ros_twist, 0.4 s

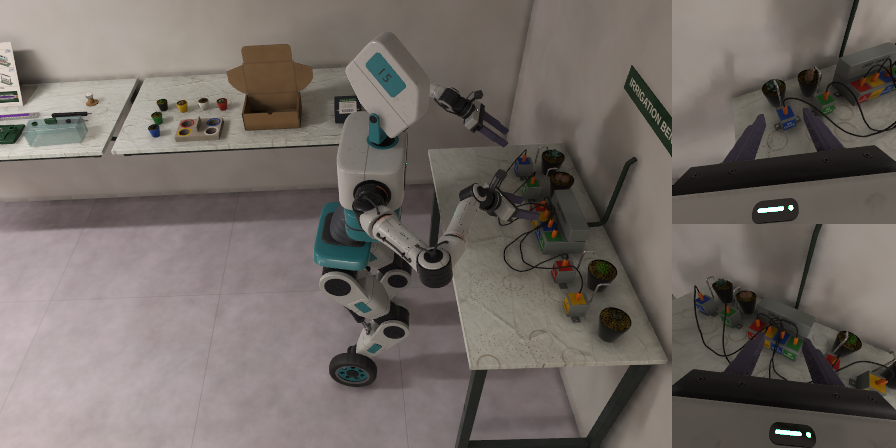R 535 -94 194, 73 42 -53, 50 -87 0, 70. L 502 327 162, 82 -10 -56, -13 -99 0, 70. Base. Camera 171 -1424 1426, -13 70 -71, 99 13 -6

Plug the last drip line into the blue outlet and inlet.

finished: true
